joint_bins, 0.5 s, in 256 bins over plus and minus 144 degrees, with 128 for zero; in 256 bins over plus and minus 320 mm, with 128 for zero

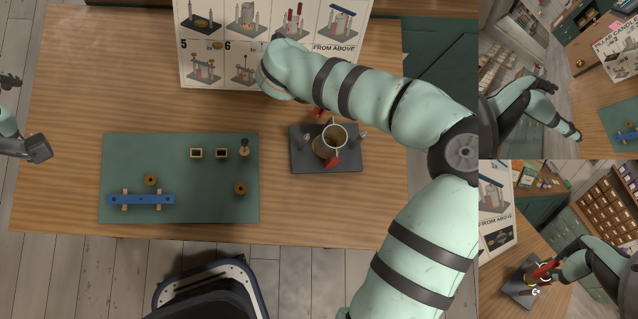R joints 109 71 -125 99 -124 106 -66, 440 -420 1088, 0 0 -100, -29 -96 0, 7, tips 13 25 104, 13 52 105, 6 37 53. L joints 128 49 -87 95 123 -96 103, 467 29 1350, 0 0 -100, -100 0 0, 81, tips 13 10 103, 18 -89 104, 3 -90 105. Torso joints 358. Base. Camera 226 -174 1829, 21 -7 -98, -32 -95 0

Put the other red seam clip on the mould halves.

124 130 127 126 127 123 128 0 128 128 128 128 128 128 128 128 128 128 128 128 128 128 128 128 255 128 128 128 128 128 128 128 128 128 128 128 128 128
